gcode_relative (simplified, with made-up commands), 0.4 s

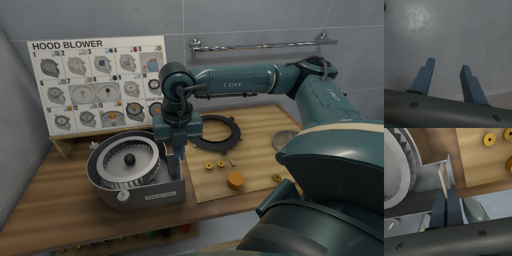R 356 -224 959, 0 3 -100, -48 -88 -3, 2. L -144 375 396, -42 -10 -90, -75 59 29, 41. Base. Head -40 40. Camera 95 -54 1313, 59 -49 -64, -64 -77 0

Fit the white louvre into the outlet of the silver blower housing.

T1 G91 G1 X0.3 Y0.6 Z-5.7 A0.0 B0.0 C0.0 S0.4
